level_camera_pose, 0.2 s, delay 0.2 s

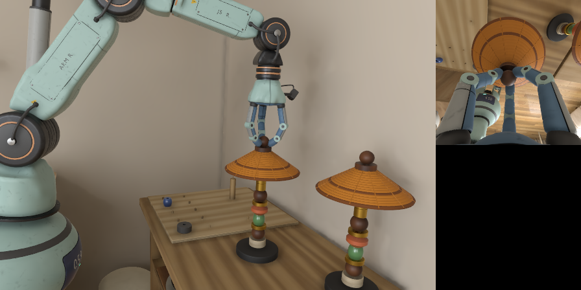R 119 139 820, -1 100 0, 5 0 -100, 21, tips 0 -19 146, 18 7 146, -14 12 146. Base. Camera 1265, 1 19 98, 100 -3 0
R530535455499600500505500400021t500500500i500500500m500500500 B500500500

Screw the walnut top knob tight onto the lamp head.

R530535455499600500505500400023t500498500i502501500m498502500
